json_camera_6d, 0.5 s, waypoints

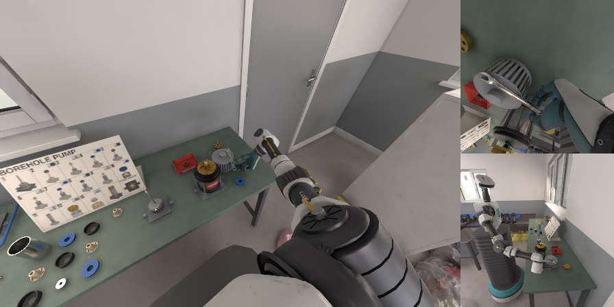R 25 62 835, -94 31 -14, 11 67 73, 21, tips 15 29 125, 23 65 125, 6 65 125, -10 40 66, -22 39 60. Base. Head -35 45. Camera 716, 0 -70 -71
{"arm": {"position": [0.025, 0.062, 0.835], "rotation": [-0.321, -0.674, 0.665, 0.112, 0.671, 0.733], "gripper": 0.021, "thumb": [0.015, 0.029, 0.125], "index": [0.023, 0.065, 0.125], "middle": [0.006, 0.065, 0.125], "ring": [-0.010, 0.040, 0.066], "little": [-0.022, 0.039, 0.060]}, "base": [0.000, 0.000, 0.000], "head": [-0.611, 0.786]}

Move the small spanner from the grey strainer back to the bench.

{"arm": {"position": [0.024, 0.062, 0.834], "rotation": [-0.320, -0.674, 0.666, 0.111, 0.671, 0.733], "gripper": 0.009, "thumb": [0.015, 0.036, 0.125], "index": [0.023, 0.059, 0.126], "middle": [0.006, 0.059, 0.125], "ring": [-0.010, 0.040, 0.066], "little": [-0.021, 0.039, 0.060]}, "base": [0.000, 0.000, 0.000], "head": [-0.611, 0.785]}
